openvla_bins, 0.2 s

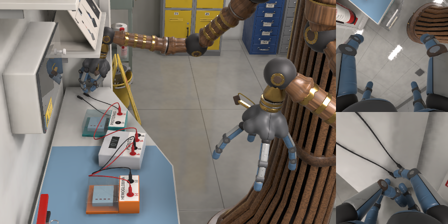R -375 -111 2248, -34 82 46, -72 -55 42, 0, tips 0 34 122, 20 0 179, 0 44 179, -20 0 179. L 248 136 1353, -13 83 54, 6 -53 84, 195, tips 0 110 179, 110 0 179, 0 -110 179, -110 0 179. Base. Camera 1127, 3 -85 -52

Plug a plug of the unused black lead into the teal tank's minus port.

126 135 132 130 143 103 0 128 128 128 128 128 128 128 128 128 128 128 128 128 128 128 128 128 128 255 128 128 128 128 128 128 128 128 128 128 128 128 128 128 128
